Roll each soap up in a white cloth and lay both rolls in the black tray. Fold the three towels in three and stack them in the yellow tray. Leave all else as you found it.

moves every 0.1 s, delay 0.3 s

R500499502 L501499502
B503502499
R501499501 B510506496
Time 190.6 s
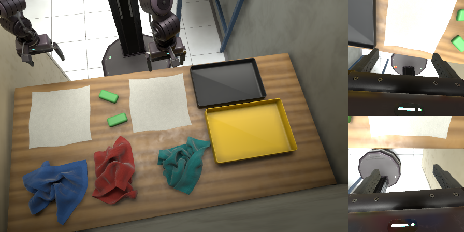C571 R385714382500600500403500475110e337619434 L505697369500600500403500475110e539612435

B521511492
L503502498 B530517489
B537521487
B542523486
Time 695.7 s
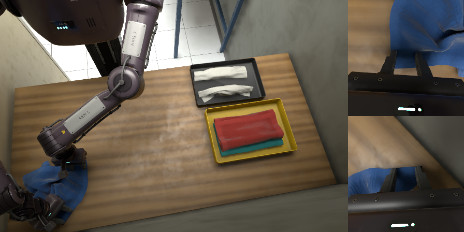C571 R411750235529594482448500415037e366650310 L417750280502597474400500491038e477656331

R501500502 L501500501
R501502502 L501501501
R501502502 L501501501
R501501502 L501501501
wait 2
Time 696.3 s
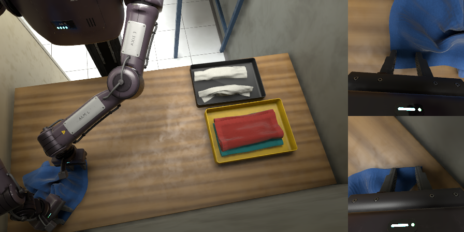C571 R411751235529594482448500415037e367650310 L417751280502597474400500491038e476656331

R501502502500500500497 L501500501500500500497
hold
L501501501
hold
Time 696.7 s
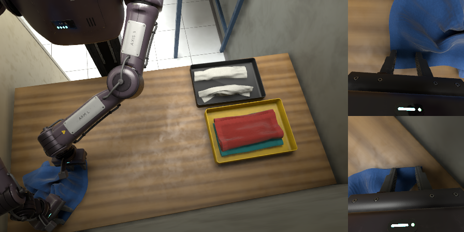C571 R412751235529594482448500415037e367650310 L417751280502597474400500491038e476656332

R501502502 L501501501500500500497
R501502502500500500497
L501501501500500500497
R500502502500500501497
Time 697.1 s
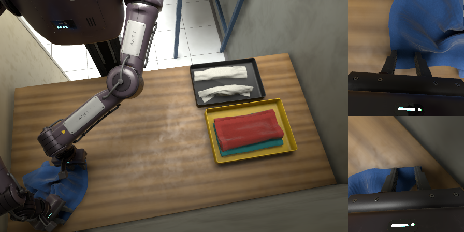C571 R412751235529594482448500415034e368651310 L416751280502597474400500491033e476656332

L502502501500500500497
R500503502500500500497
L502501501500500500497
R500502503500500500497
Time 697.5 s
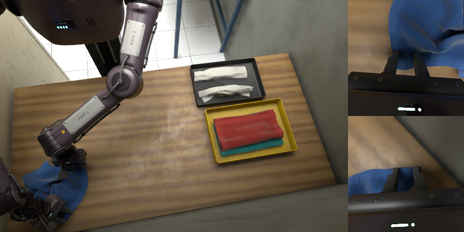C571 R412751235529594482448500415029e368651310 L416751280502597474400500492027e476656332

L502501501500500500497
R500503502500500501497
L502502501500500500497
R500503503500501500497
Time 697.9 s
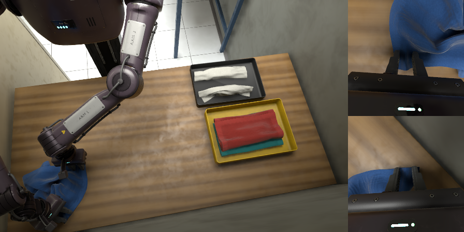C571 R412751235530594482448500415024e368651310 L416751280502597474400500492022e476657332

L502501501500500500497
R499503502501500500497
L502501501500500499497
R500503503500500501497
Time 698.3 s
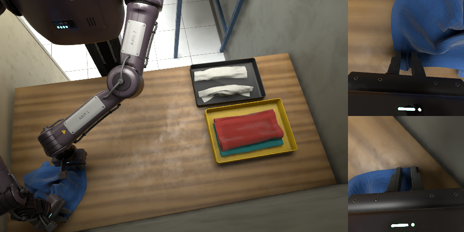C571 R412751234529594481447500415019e368651310 L416751280502597474400500492017e476657332

L501502501500500500497
R500502503500500500497
L502501501500500500497
R500503503500500501497
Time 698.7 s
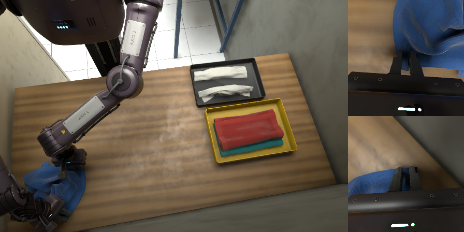C571 R412751234529594482448500415013e368651310 L416751280502597474400500492012e476657332

L502501501500500500497
R499504502500500500497
hold
hold
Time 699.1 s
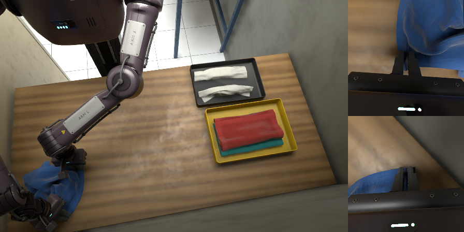C571 R412751234529594482448500415007e368651310 L416751280502597474400500492005e476657332

L501502501
R499503503 L501502501500500500507
R499503503500500501507
hold
R500504502 L502501501
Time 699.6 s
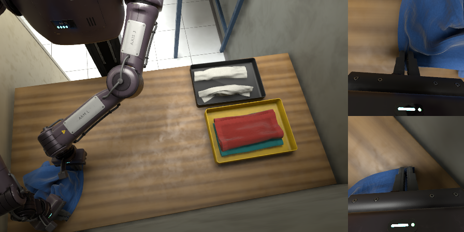C571 R412751234530594482448500415004e368651310 L416751280502597474400500492005e476657332

hold
R499503503
R499503503500501500507
hold
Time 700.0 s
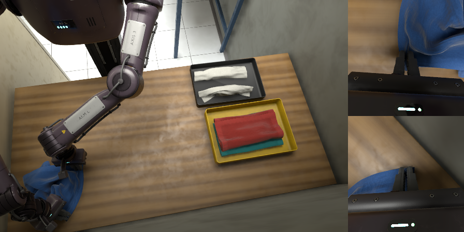C571 R412751234529594482448500415005e369651310 L416751280502597474400500492005e476657332

R499503503501500501500
hold
hold
hold
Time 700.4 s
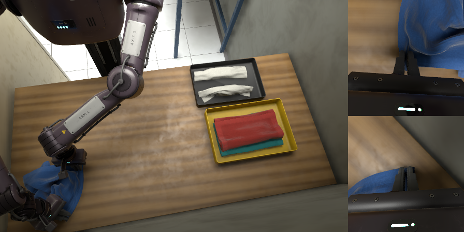C571 R412751234530594482448500415005e368651310 L416751280502597474400500492005e476657332

R499503503500500500490 L501501501500499500490
hold
L501501501500500500500
hold
hold
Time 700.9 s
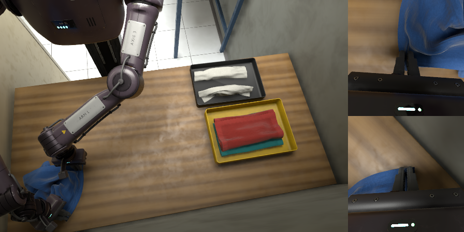C571 R412751234530594482448500415005e368651310 L416751280502597474400500491005e476657332

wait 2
R500500503500501501500 L503498502500501500500
R502497504500501502500 L505495502500502499500
R505490506500501503500 L507489502500503499500
R507482507499501503500 L509483504501505499500
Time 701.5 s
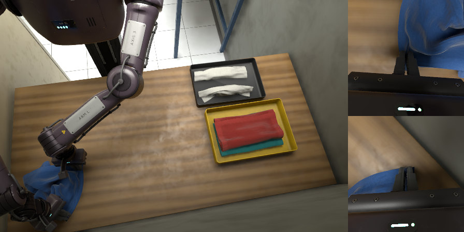C571 R412751234530594482448500415004e368651310 L416751280502597474400500492004e477657331

R509477508498502504500 L512479505501507499500
R510475509499502505500 L513477506501508498500
R512474508499502505500 L514476505500508498500
R511475507499502504500 L515476504500508498500
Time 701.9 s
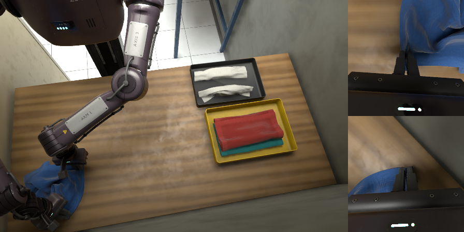C571 R414746236525595481446497416004e364647310 L419746280502597475400501498004e483654329

R511473507498502504500 L516475503501508498500
R512472508498503503500 L518474504501509497500e518484496
R514470509499503502500 L522473503500511497500e521477495
R514469509499503502500 L525472503500512497500e522470495
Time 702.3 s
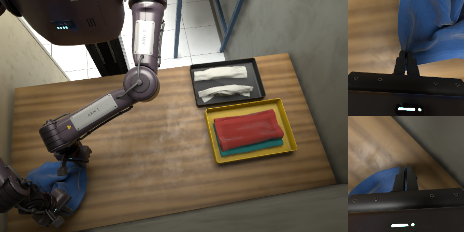C571 R419735239518596478444492417004e362642309 L426735282501597475401504510004e492649327

R515468509498504501500 L527471503500512496500e523466497
R515467508498504501500 L527471502500512496500e521462499
R514468509498503501500 L527471502500512496500e518458501
R515467509498503501500 L527471502500511496500e518460504
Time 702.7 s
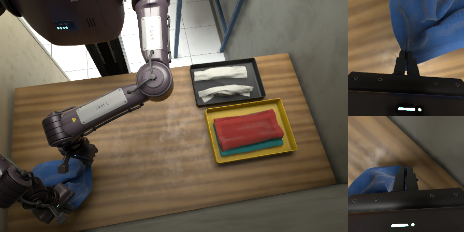C571 R425721242514596475441488420004e362636308 L435723282502597474404509527004e502636325

R514468509499504501500 L527471503500512496500e520469507
R514468508499504501500e512484497 L526471503500512496500e521475509
R513471507498503501500e512484497 L524474502500510496500e515473509
R511476507498503501500e511484498 L521478501500509497500e512475509
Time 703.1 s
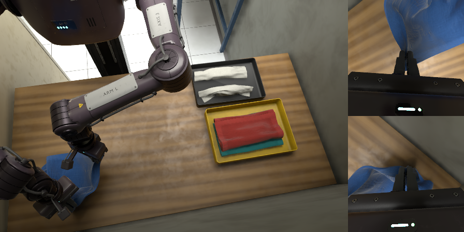C571 R431707245512595472437485424004e364630307 L447710282503596474411514543004e512619327

R507483505e509487499 L514484501500507498500
R505489503e508491499 L508490502500504498500
R502495502500501500500e505494500 L504496501
Re503499500
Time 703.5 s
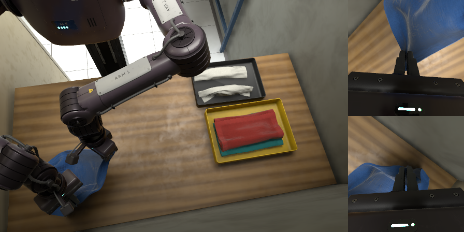C571 R437695248509595469433483427004e367623306 L457700283503596473419518556004e519609331

hold
hold
hold
hold
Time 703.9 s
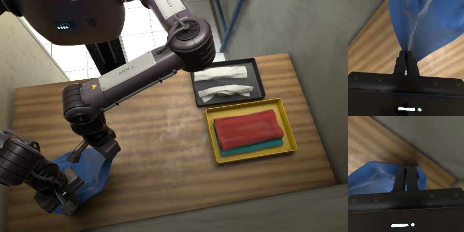C571 R438694248509595469433483428004e368622306 L459698283504596473421520558004e519608331

L500499502
R500500501
hold
hold
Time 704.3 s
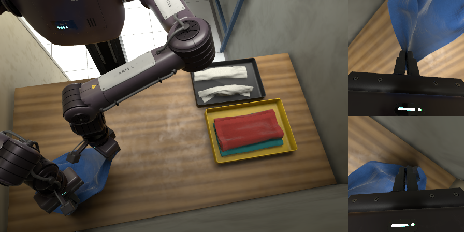C571 R438694248509595469433483428004e368622306 L459698283504596473421520558004e519608331

hold
R500495502499501500500 L502495500499502500500
R500489503e501490501 L504490498499504499500
R500480503498502499500e500480502 L508483496498506497500
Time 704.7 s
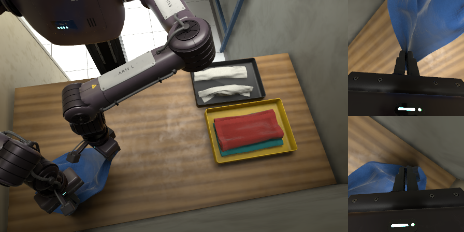C571 R438694248509595469433483428004e368622306 L459698283504596473421520558004e519608331

R500473503497503499500e502473503 L511476494498509496500
R501467504497504499500e502469505 L513469493498511496500e503474511
R502462505496504499500e502467507 L515465492497512495500e502470514
R501460505496504499500e502467509 L516464491497512494500e504476513
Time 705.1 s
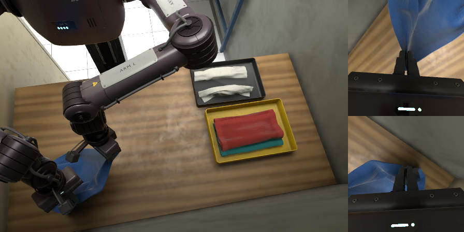C571 R437688248509594467431482430004e367614307 L461693281505595471426523563004e521604333

R501461504496504498500e503467511 L517465491497512494500e502477514
R501461503496505498500e504467513 L516465489497512494500e500474516
R500461504496505499500e505468514 L515464490497512493500e500478515
R501461504496504498500e505471514 L515464490497512493500e502483513
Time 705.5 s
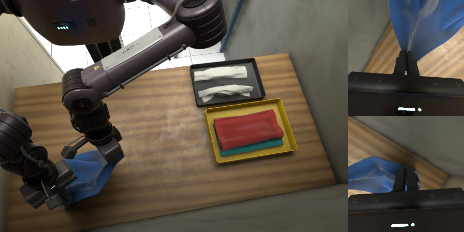C571 R438674250509592462427480434004e367602310 L467680277506594466438530573004e523594338

R501462504496504498500e504474514 L516465490496512494500e503487512
R500463503496504498500e504477514 L515465488496511494500e503489512
R500463503496505498500e503483512 L515465486495510494500e501490510
R499464503496505498500e502487510 L514466485494510494500e502491510
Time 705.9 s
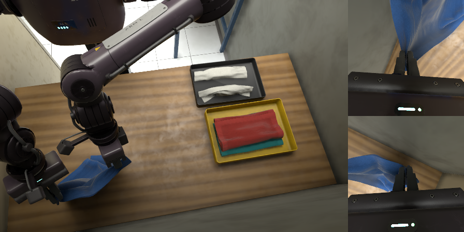C571 R438654251509589455422478441004e368585319 L474662271508591460458539582004e525583347

R499465502496504497500e502485512 L513467486494510494500e502492509
R499469502496504497500e503484514 L512470487494508495500e501493508
R499474502496503498500e504488511 L511474489495506496500
R500481502497502499500 L508481493496505496500
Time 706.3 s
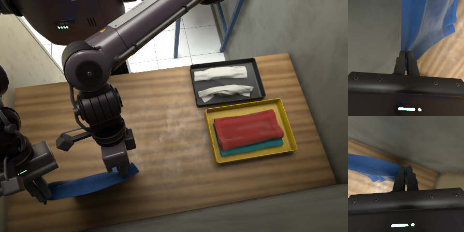C571 R439638251509586449418478448004e368577325 L481647264508587452475549584004e526578352

R499488501499502499500 L505488496497503497500
R498494501 L503495498
hold
hold
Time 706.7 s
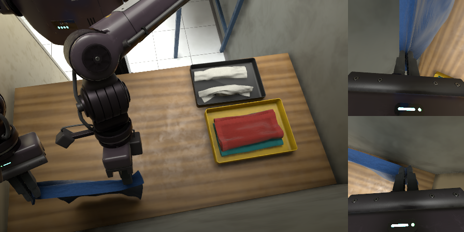C571 R439629252509583445415478452004e368573328 L485637260508583445485555582004e527576355

hold
hold
B499507504
B497519512
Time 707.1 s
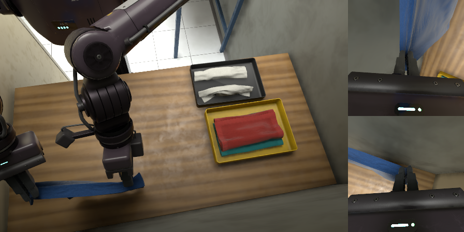C571 R439628252510583445415478453004e368573329 L485636259508583444487556582004e527576355

L504501503500500500500 B495532520
B493542526
B492548529
B492548529
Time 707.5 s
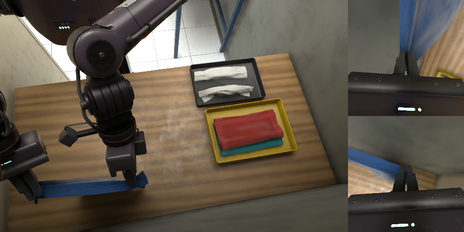C571 R442628252511583445415479451004e373573329 L489636260510583445486556582004e531576358

B492543526
B494533520
B497519512
hold
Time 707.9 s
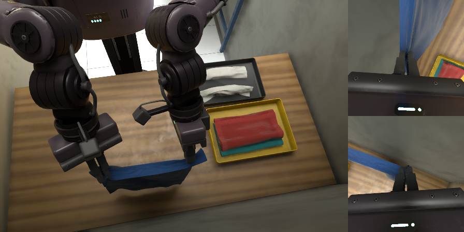C571 R483627263515583446420478444004e405573332 L528636276514583445478556580004e560576378

L494500497
hold
hold
R505499505499500501500
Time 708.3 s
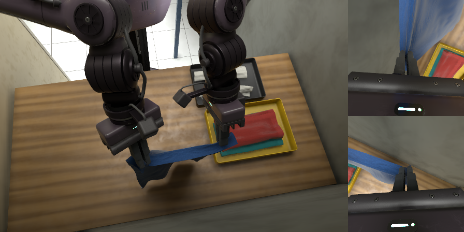C571 R493627267517583446422478441004e410573333 L537636281516583446476556579004e564576381

hold
hold
hold
hold
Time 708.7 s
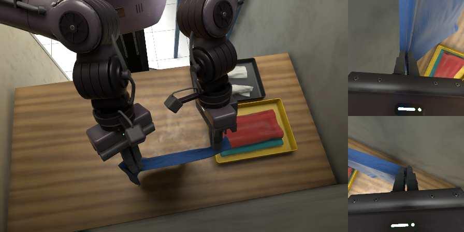C571 R491628266517583446422479442004e411573332 L536636280516583446476556579004e564576381

hold
R499499501 L499499501500500500500
R500499502
hold
